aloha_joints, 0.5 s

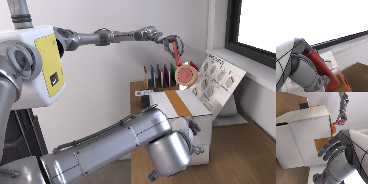R joints 17 73 -21 112 126 -34 -104, 606 -312 969, 69 32 -65, -13 94 33, 41, tips 14 21 134, 25 79 135, 6 79 135, -11 80 131. L joints 45 73 -42 114 83 -24 31, 684 225 1122, 18 -63 -76, -84 30 -45, 16, tips 16 -34 133, 22 -66 136, 6 -66 135, -11 -56 130. Torso joints 751. Base. Camera 429 -822 1365, 3 92 -38, 99 -7 -9
[0.791, 1.283, -0.726, 1.986, 1.449, -0.415, 0.549, 0.15, 0.016, -0.034, 0.133, 0.022, -0.066, 0.136, 0.006, -0.066, 0.135, -0.011, -0.056, 0.130, 0.288, 1.269, -0.373, 1.947, 2.200, -0.598, -1.809, 0.40, 0.014, 0.021, 0.134, 0.025, 0.079, 0.135, 0.006, 0.079, 0.135, -0.011, 0.080, 0.131, 0.751, 0.000, 0.000, 0.000]

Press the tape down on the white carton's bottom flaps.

[0.699, 1.149, -0.674, 1.990, 0.833, -0.769, 1.318, 0.01, 0.031, -0.073, 0.113, 0.022, -0.045, 0.128, 0.006, -0.055, 0.130, -0.011, -0.056, 0.130, 0.258, 1.021, -0.201, 1.675, 2.289, -0.977, -2.404, 0.38, 0.014, 0.022, 0.134, 0.025, 0.078, 0.135, 0.006, 0.079, 0.136, -0.012, 0.080, 0.131, 0.752, 0.000, 0.000, 0.000]
